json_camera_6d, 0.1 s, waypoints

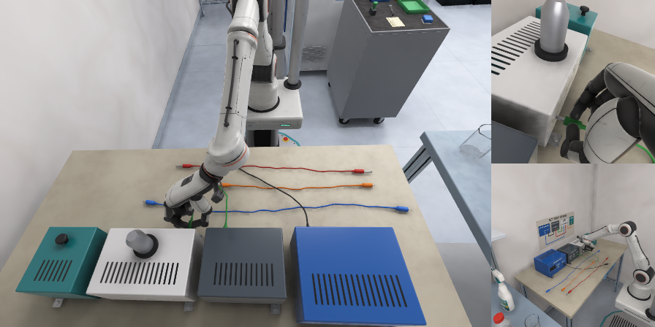R -165 192 699, 4 84 55, -100 0 8, 0, tips 24 51 154, 26 80 156, 10 64 89, -14 61 80, -32 59 72. Base. Camera 1564, -6 -58 -81
{"arm": {"position": [-0.165, 0.192, 0.699], "rotation": [-0.065, 0.549, -0.834, -0.997, -0.003, 0.075], "gripper": 0.000, "thumb": [0.024, 0.051, 0.154], "index": [0.026, 0.080, 0.156], "middle": [0.010, 0.064, 0.089], "ring": [-0.014, 0.061, 0.080], "little": [-0.032, 0.059, 0.072]}, "base": [0.000, 0.000, 0.000]}

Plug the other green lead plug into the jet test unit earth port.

{"arm": {"position": [-0.165, 0.194, 0.698], "rotation": [-0.064, 0.549, -0.834, -0.997, -0.003, 0.074], "gripper": 0.000, "thumb": [0.028, 0.068, 0.146], "index": [0.029, 0.064, 0.147], "middle": [0.010, 0.064, 0.089], "ring": [-0.014, 0.061, 0.080], "little": [-0.030, 0.059, 0.073]}, "base": [0.000, 0.000, 0.000]}
